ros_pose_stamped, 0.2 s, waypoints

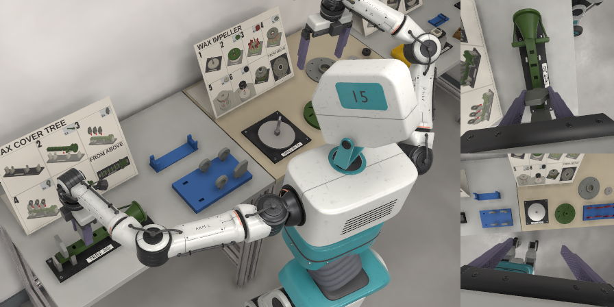R 435 -147 466, 0 0 -100, 0 -100 0, 128. L 366 671 107, 0 0 -100, -98 -22 0, 54. Base. Camera -619 803 1631, 54 -34 -77, -46 -89 7
right_pose: {position: {x: 0.4355, y: -0.1467, z: 0.4665}, orientation: {x: -1.000, y: 0.000, z: 0.000, w: 0.000}}
right_gripper: {position: 0.1280}
left_pose: {position: {x: 0.3660, y: 0.6710, z: 0.1066}, orientation: {x: -0.780, y: 0.625, z: -0.001, w: 0.001}}
left_gripper: {position: 0.0540}
base: {forward: 0.0000, left: 0.0000, turn_left: 0.000}

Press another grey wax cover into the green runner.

right_pose: {position: {x: 0.4354, y: -0.1468, z: 0.4665}, orientation: {x: -1.000, y: 0.000, z: 0.000, w: 0.000}}
left_pose: {position: {x: 0.3660, y: 0.6710, z: 0.1016}, orientation: {x: -0.780, y: 0.625, z: -0.002, w: 0.002}}
left_gripper: {position: 0.0443}
base: {forward: -0.0003, left: 0.0000, turn_left: 0.000}
